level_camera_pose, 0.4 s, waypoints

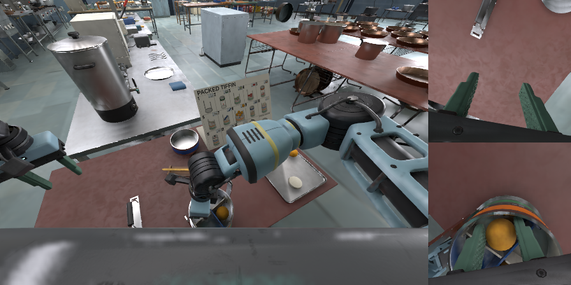R -53 483 145, -17 98 -6, 1 7 100, 38. L -399 342 179, 0 100 0, -77 0 -63, 56. Base. Head 0 49. Camera 588, 0 75 66, 100 0 0
R487621286483598494501507600038 L400585295500600500423500437056 B500500500 E500500

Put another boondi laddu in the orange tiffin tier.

R486624286483598494502506600036 L400585295500600500422500437056
